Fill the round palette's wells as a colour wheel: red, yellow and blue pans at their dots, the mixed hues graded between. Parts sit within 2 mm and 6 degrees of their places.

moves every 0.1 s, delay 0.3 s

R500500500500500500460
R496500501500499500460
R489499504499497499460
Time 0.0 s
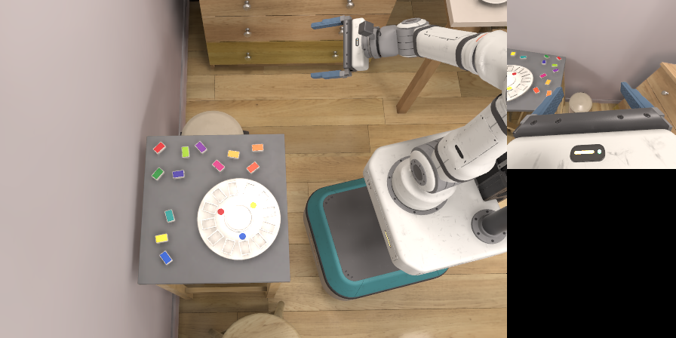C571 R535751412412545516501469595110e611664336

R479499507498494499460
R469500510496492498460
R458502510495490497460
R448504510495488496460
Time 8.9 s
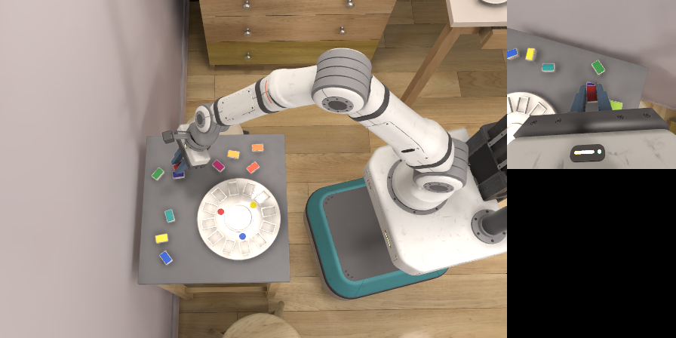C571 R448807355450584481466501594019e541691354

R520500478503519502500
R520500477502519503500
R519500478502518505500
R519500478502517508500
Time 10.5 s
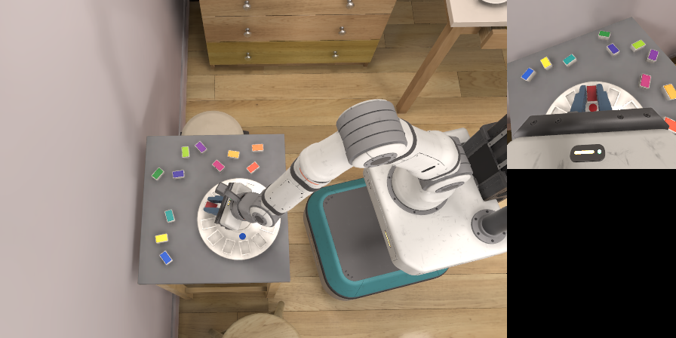C571 R468809331433571522532501595019e549685328

R497501500
R495502501
R496504501
R499505500
R500506500
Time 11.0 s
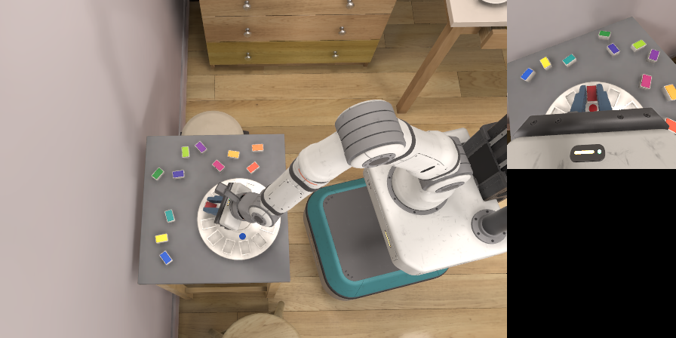C571 R467810331433571522532501595019e548686328

R500505500
R500504500500501500500
R500503500
R500503500
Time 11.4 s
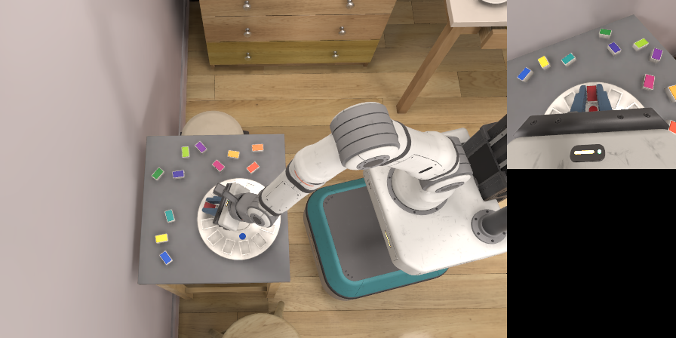C571 R467812331433571522532501595019e546687327

R500502500
hold
hold
R500501500500500500521
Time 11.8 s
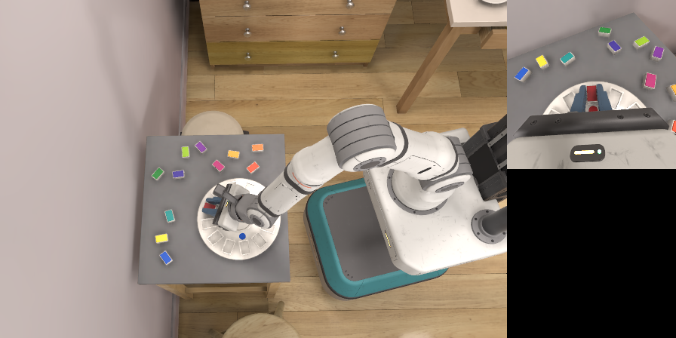C571 R467813331433571522532501595019e545688327

hold
hold
hold
hold
hold
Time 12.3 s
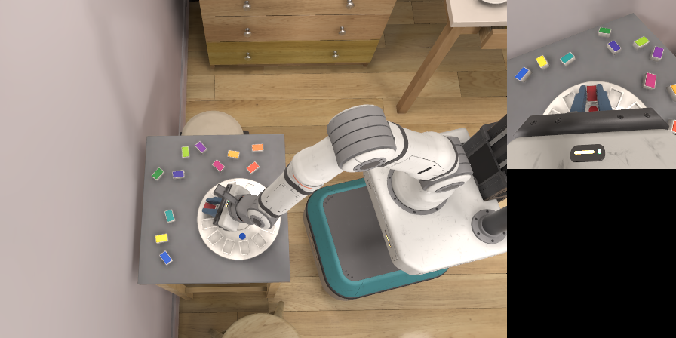C571 R467813331433571522532501595028e545688327

R500497500500502500500
R500493501500505500500
R498488500500509500500
R495487498500513500500
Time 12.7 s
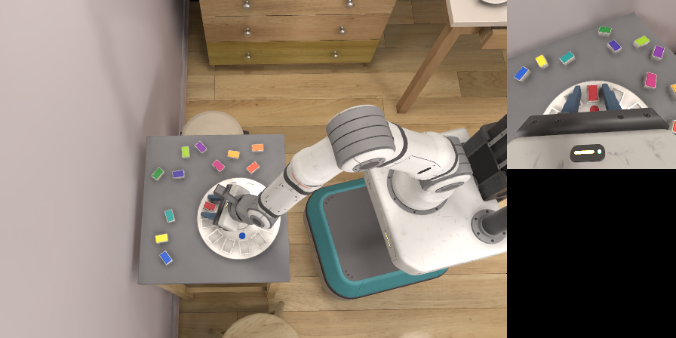C571 R467813331433571523533501594040e545688327

R490490494500517500500
R485495490500519500500
R481499487500520500500
R478500486500520500500
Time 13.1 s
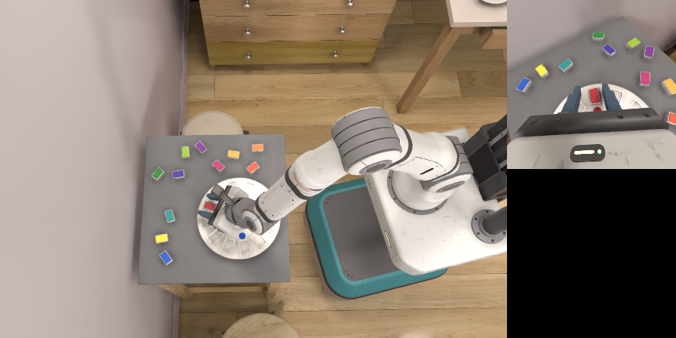C571 R465809330438571533548501588040e547688324

R477501485500520500500
R476501484500520500500
R476501483500519500500
R475500484500519500500
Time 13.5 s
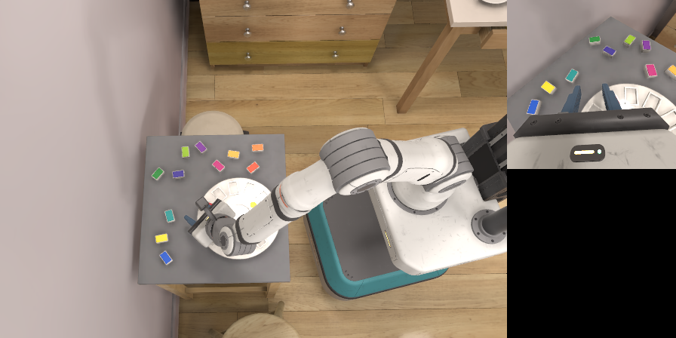C571 R456808325449571549570501571040e541695317

R475500484500519501500
R475500484500520501500
R477500485500519500500
R480500487500518500500
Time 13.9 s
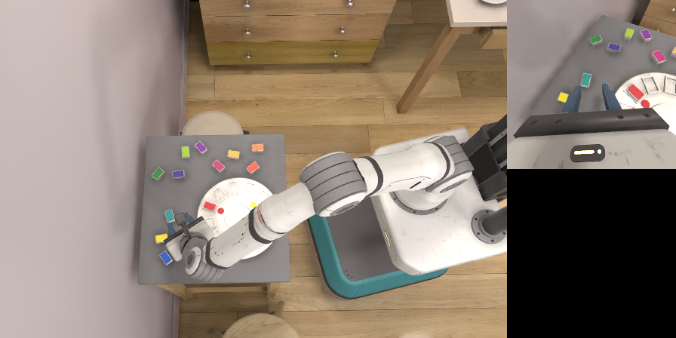C571 R446808318464571560587502550040e533707310

R484501489500515501500
R489502492500511501500
R493503496500506500500
R497505499500503500500
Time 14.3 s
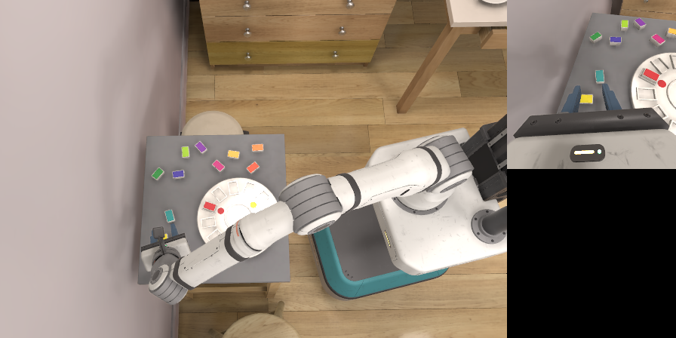C571 R438809313480571567596502527040e525723306

R499505500
R500504500
hold
hold
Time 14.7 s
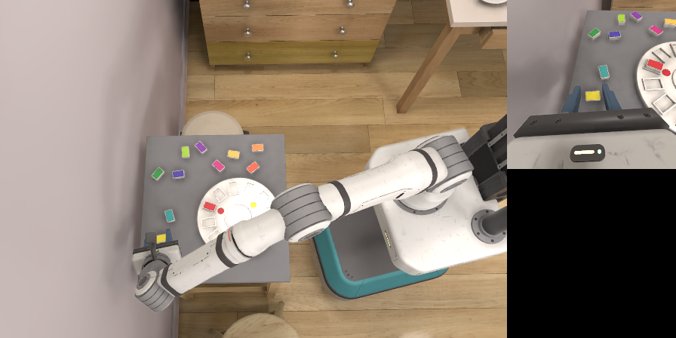C571 R436811312484571568598502520040e523729305

hold
R500504500
R500509500501500499500
R500512500
R500510500
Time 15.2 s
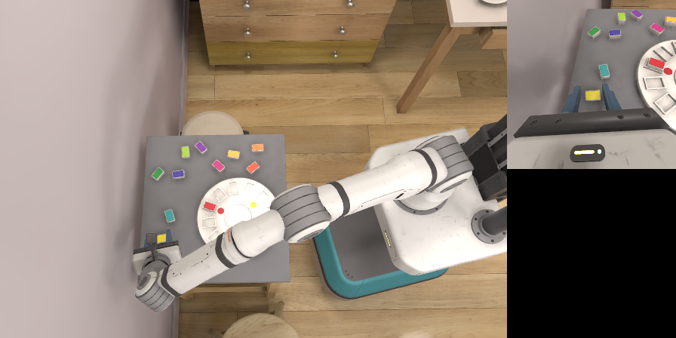C571 R436811312484571568598502521040e522730305

R501507500
R500505500
hold
hold
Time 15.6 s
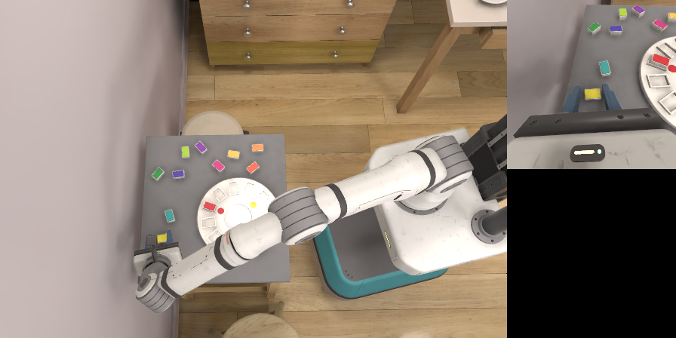C571 R436815312485571569598501521040e521733304

hold
hold
hold
R501500501500500500486
hold
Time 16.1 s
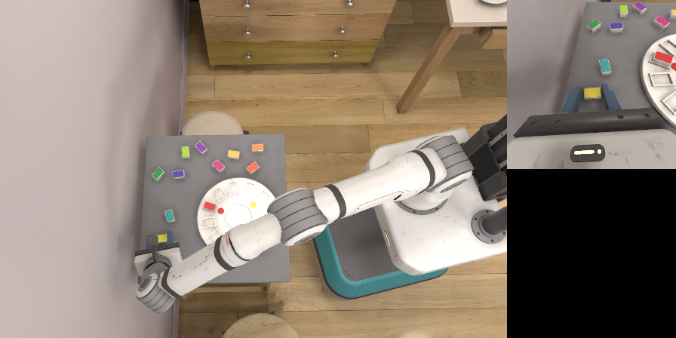C571 R436816312485571569598501521040e521734304

hold
hold
R500497499500499501500
R500492500500497500500
R503486501500495500500
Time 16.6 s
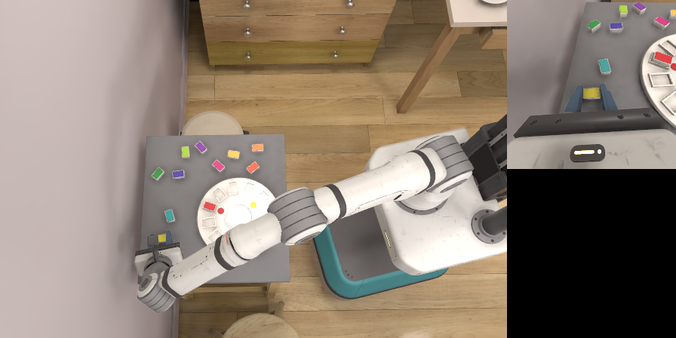C571 R436816312485571569598501521031e521733304

R510482505500493500500
R522480509500492500500
R534482514500491500500
R544488518500491500500
